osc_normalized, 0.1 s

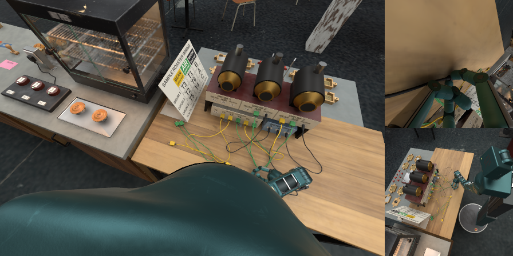R 375 -214 7, 8 69 -72, 8 71 70, 21, tips 0 29 104, 12 7 148, -11 7 148. Base. Head 19 60. Camera 93 22 852, 47 16 -87, 33 -94 0

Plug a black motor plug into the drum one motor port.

[-0.002, 0.003, 0.016, 0.000, 0.000, 0.014, 0.92, 0.000, 0.000, 0.000, 0.000, 0.000, 0.000, 0.000, 0.000, 0.000, 0.000, 0.000, 0.000, 0.000, 0.000]
